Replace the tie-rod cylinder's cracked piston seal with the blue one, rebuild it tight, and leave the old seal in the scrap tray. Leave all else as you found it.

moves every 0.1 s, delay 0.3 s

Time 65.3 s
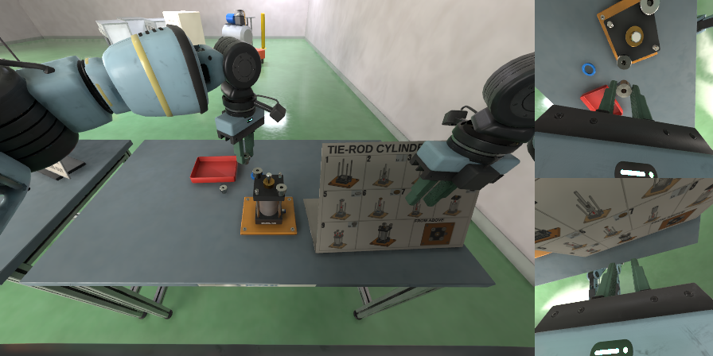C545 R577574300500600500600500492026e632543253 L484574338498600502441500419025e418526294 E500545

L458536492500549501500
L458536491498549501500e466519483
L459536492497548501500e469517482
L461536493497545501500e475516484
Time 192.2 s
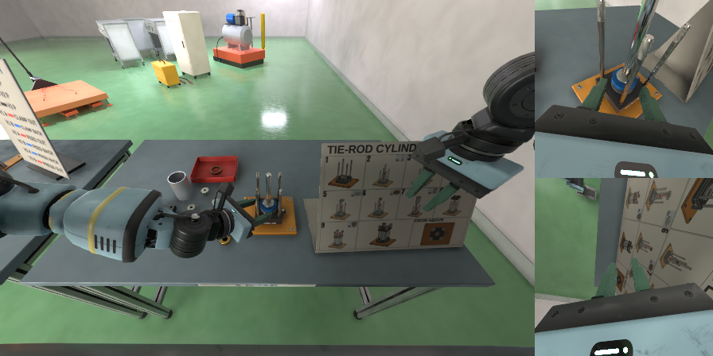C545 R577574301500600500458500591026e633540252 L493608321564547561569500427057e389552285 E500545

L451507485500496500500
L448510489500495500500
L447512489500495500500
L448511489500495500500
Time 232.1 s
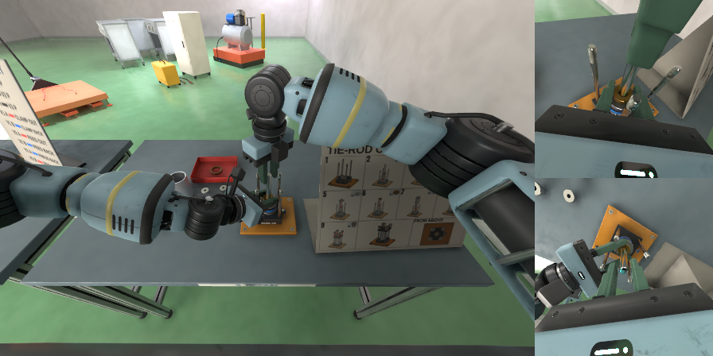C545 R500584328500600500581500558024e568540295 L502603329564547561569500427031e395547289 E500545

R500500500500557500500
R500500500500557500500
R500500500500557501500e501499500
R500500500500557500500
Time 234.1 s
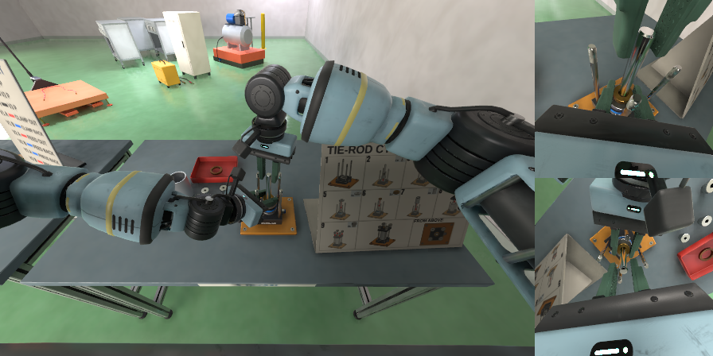C545 R500584328500600500413500549024e569538295 L502603329564547561569500427031e395547289 E500545

hold
R500500500500496501500
R500500500500476501500e501498500
R500500500500455500500
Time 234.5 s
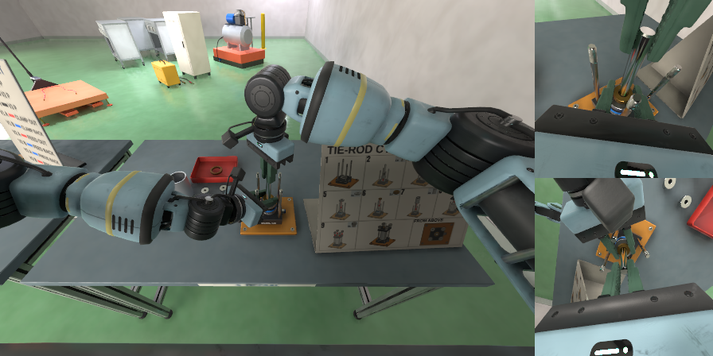C545 R500584328500600500439500580013e568538295 L502603329564547561569500427031e395547289 E500545

R500500500501445500500
R500500500501443500500
R500500501501443500500e500499500
R500500501501443500500
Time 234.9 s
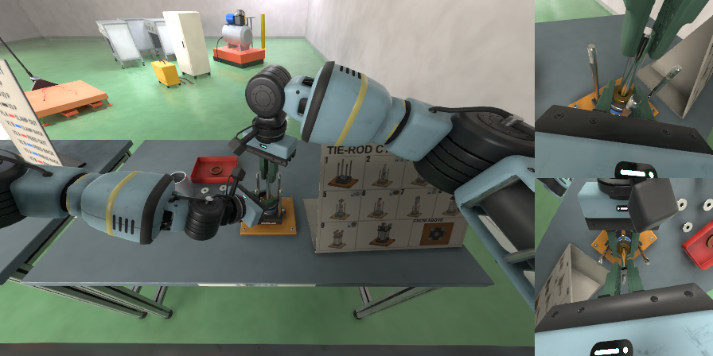C545 R500584328500600500411500545013e569538295 L502603329564547561569500427031e395547289 E500545

R499500500501442500500
R499500500501442500500
R499500500500443500500e500499500
R500500500500443500500
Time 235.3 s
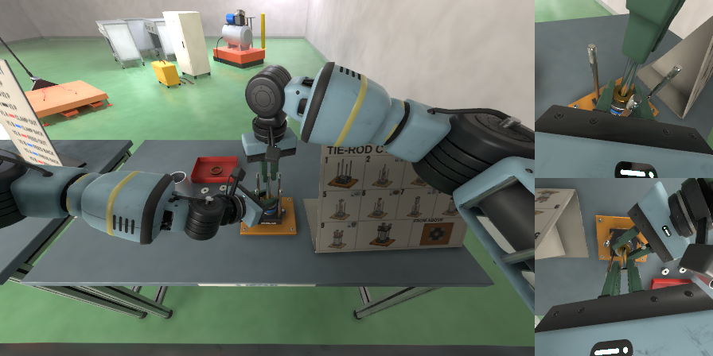C545 R500584328500600500407500463013e568539295 L502603329564547561569500427031e395547289 E500545

R500500500501443500500 L500501500
R500500500501443500500e501500500
R500500500500442500500
R500500500500442500500
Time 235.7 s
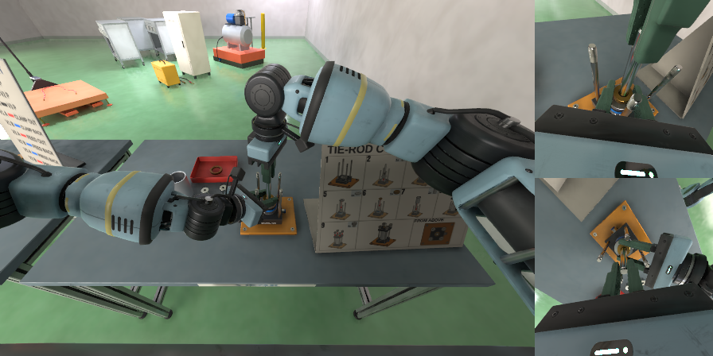C545 R500583328500600500467500405013e568539295 L502602329564547561569500427031e395547288 E500545

R500500500500443500500e499499500
R500500500501443500500
R500500500501443500500 L500500500499501500500
R500500500501443500500
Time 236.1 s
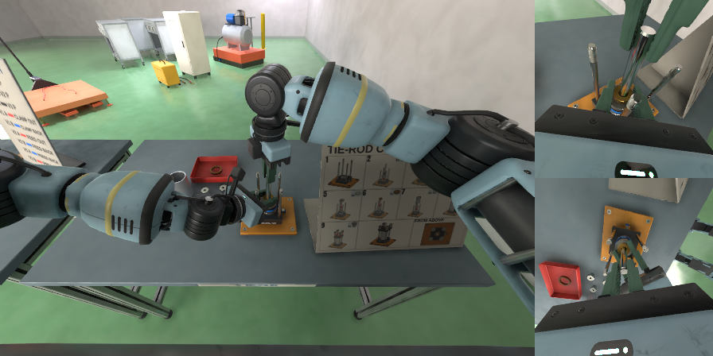C545 R500583328500600500550500414013e568539295 L502602329564547561569500427031e395547289 E500545

R500500500501442500500e501498500
R499500500501442500500
R500500500500442500500 L500500500
R500500500500442500500
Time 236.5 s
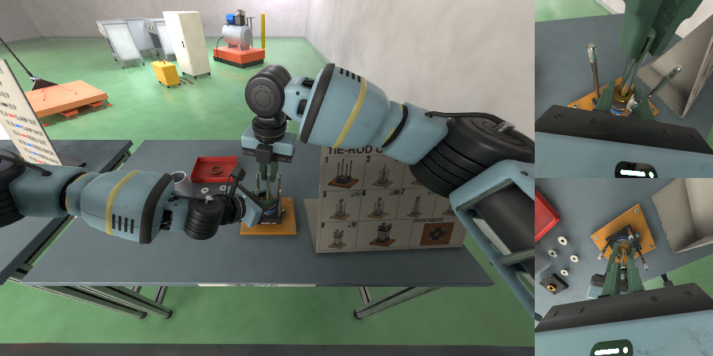C545 R500584328500600500598500480013e568540295 L502603329564547560568500427031e395547289 E500545

R499500500500445500500e500499500
R499500500500464500500
R500500500500485500500
hold
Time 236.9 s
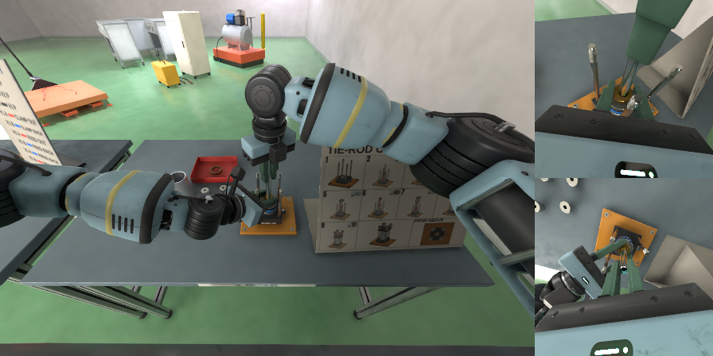C545 R500583328500600500579500561014e568540295 L502603329564547560569500427031e395547289 E500545

hold
R500500500500500500517 L500501500501500500514
hold
hold
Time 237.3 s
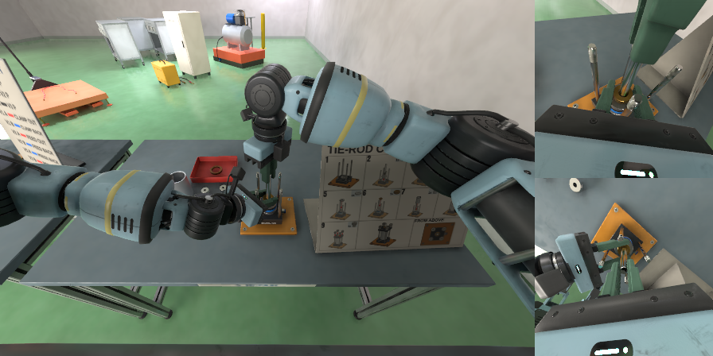C545 R500583328500600500564500577013e568539295 L502602329564547560569500427031e395547289 E500545

hold
R500499500
R500495500 L497499497
R500491500 L494499494
R504485497500503500500 L486497487
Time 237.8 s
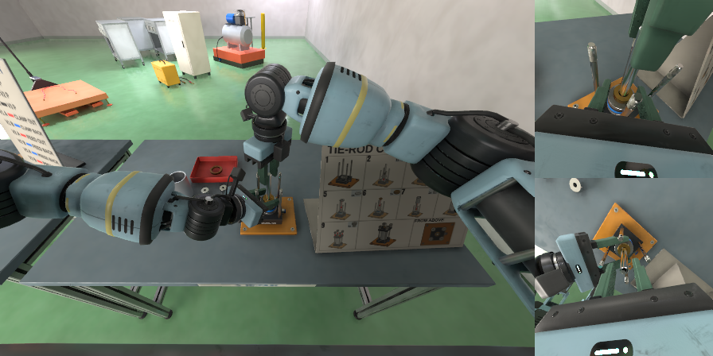C545 R500583328500600500564500577030e568539295 L502603329564547561569500427045e395547288 E500545

R511480492500508500500 L479496480
R524481484500516501500 L471494475499498501500
R536485478500524501500 L465493475498494501500
R547491476500530500500e550491487 L457494485495483503500e479488483
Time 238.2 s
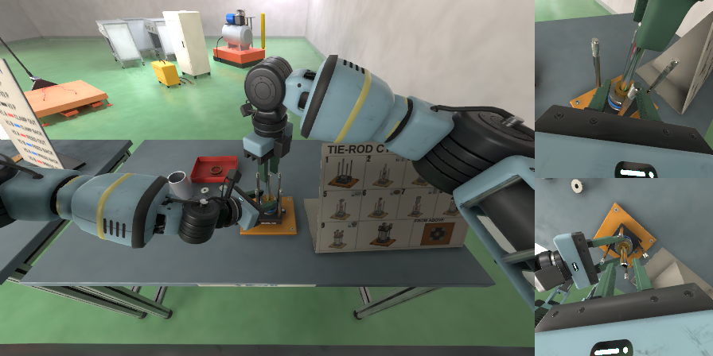C545 R501579328500600500565500576030e569538295 L498602326564547561568500427045e392547287 E500545

R553494476499533500500e555483480 L450496497492471506530
R556497479499531500500e555488476 L444496509487460507500
R558500483498527499500e552499474 L440497517482452506500
R559502487498522499500e548504472 L439495522478449504500
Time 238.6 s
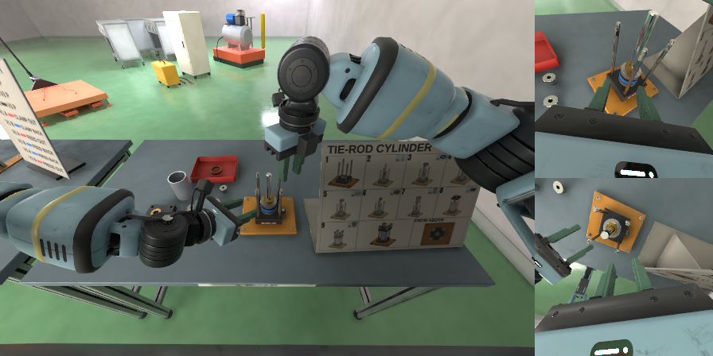C545 R512573321499600501583500556030e585535291 L486600317559549564574499432045e380544279 E500545

R559504488499518500500e548505467 L442493522477449501500
R559504487499514500500e546506463 L446490522476449496500
R558503486499511500500e541506461 L452488523477449491500
R554502486500508500500 L458487526479451486500
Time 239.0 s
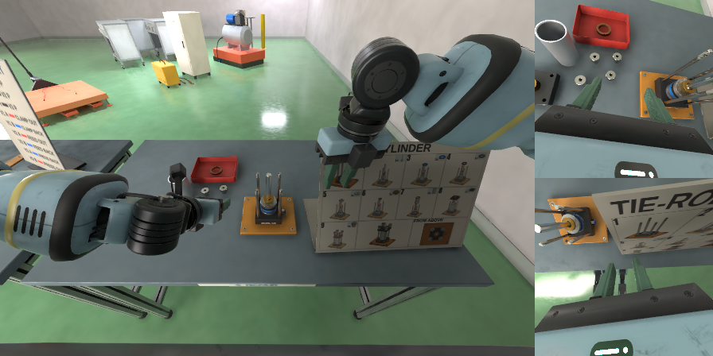C545 R539572311500600500599500513030e607533280 L458598324504571571600498496075e382537280 E500545

R550503486500506499500 L464489527481452483500
R539501489500505499500 L469489530485453481500e506502505
R526501492 L475491532489454479500e507504506
R514500496500502500500 L482499529494461482500e506507505
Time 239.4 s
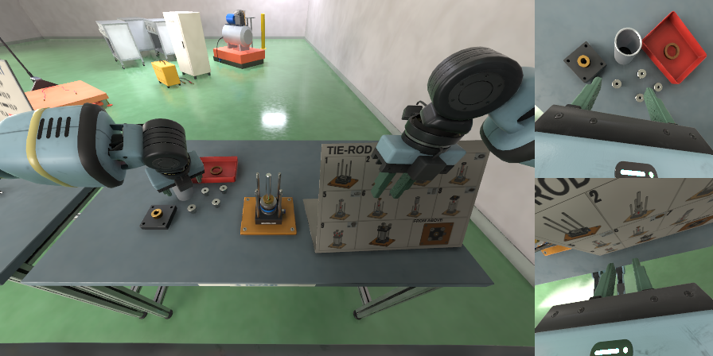C545 R564574305499600500600501495030e626536262 L437594334474591532576499565075e384533281 E500545

R505499499500501500500 L488508523498470486500
L493514515500482492500
L497516506500493497500
L500509502
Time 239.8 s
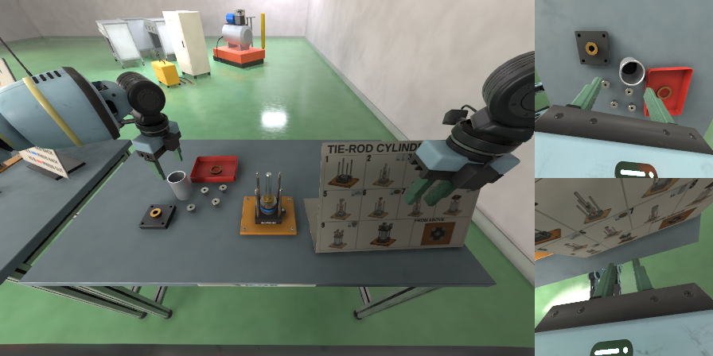C545 R576574300500600500599500490030e633537252 L427590347492600501519500598075e386535283 E500545

L500503501
L500501500
L500501499500500500500
hold
